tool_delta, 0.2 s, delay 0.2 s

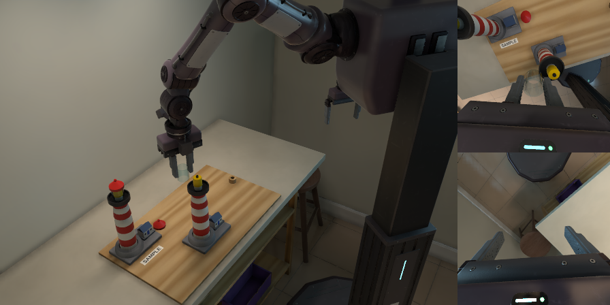R 401 807 1407, 0 100 0, -96 0 -30, 110. L -143 713 970, 0 100 0, 85 0 52, 35. Base. Camera 1021, -1 56 83, 100 2 0

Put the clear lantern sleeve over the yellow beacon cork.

R500499500 L502542493500500500497 B500500500
